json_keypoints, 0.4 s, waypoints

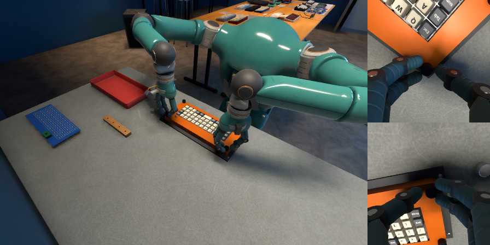R 517 -133 44, 0 -1 -100, -13 -99 1, 16, tips 0 -17 146, 12 16 146, -12 16 146. L 510 139 44, -1 0 -100, -63 78 0, 16, tips 0 17 146, 12 -16 147, -12 -16 147. Base. Camera 887 257 501, -56 -46 -69, -64 76 1
{"right": {"points": [516.7, -131.5, 164.3, 519.2, -115.1, 44.1, 514.7, -150.5, 44.5], "thumb": [0.0, -16.9, 145.6], "index": [11.5, 16.0, 146.1], "middle": [-11.5, 15.8, 146.4]}, "left": {"points": [510.4, 139.4, 164.1, 498.5, 152.9, 44.1, 521.0, 125.3, 44.1], "thumb": [0.0, 16.9, 145.6], "index": [11.5, -15.7, 146.8], "middle": [-11.5, -16.0, 146.9]}, "base": [0.0, 0.0, 0.000]}

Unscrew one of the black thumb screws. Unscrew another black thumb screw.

{"right": {"points": [516.5, -131.6, 164.3, 518.5, -119.5, 44.2, 515.1, -146.1, 44.5], "thumb": [0.0, -12.4, 145.6], "index": [11.5, 12.5, 146.1], "middle": [-11.5, 11.8, 146.4]}, "left": {"points": [510.1, 139.3, 164.2, 501.5, 148.8, 44.2, 517.4, 129.3, 44.2], "thumb": [0.0, 11.9, 145.6], "index": [11.5, -10.7, 146.8], "middle": [-11.5, -10.5, 146.9]}, "base": [0.0, -0.1, 0.000]}
